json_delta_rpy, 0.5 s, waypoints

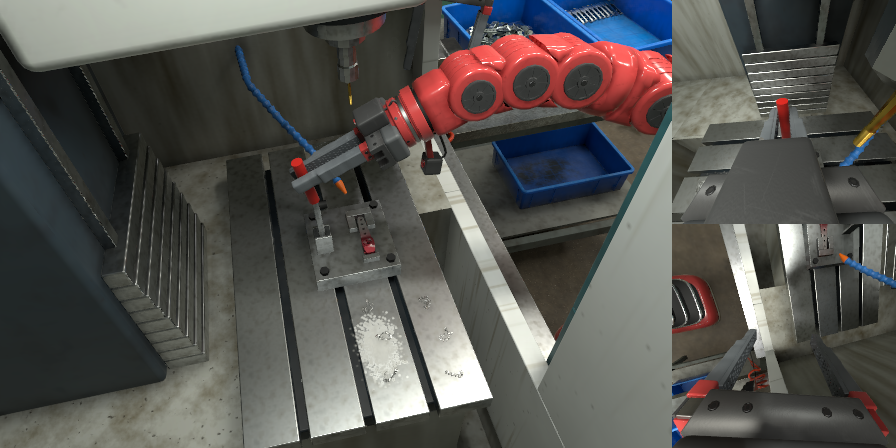R 683 -191 172, 24 15 -96, 94 -27 20, 80. L 927 5 173, 91 0 -40, 0 -100 0, 15. Camera 932 491 619, -6 -66 -75, -98 18 -9

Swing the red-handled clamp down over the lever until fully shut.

{"right": {"position": {"x": -0.6, "y": 0.4, "z": 0.3}, "rotation": {"roll": -0.1, "pitch": -0.1, "yaw": 0.0}}, "left": {"position": {"x": -81.5, "y": 0.1, "z": -20.2}, "rotation": {"roll": 0.1, "pitch": -0.2, "yaw": -0.1}, "grip": 0.11}}
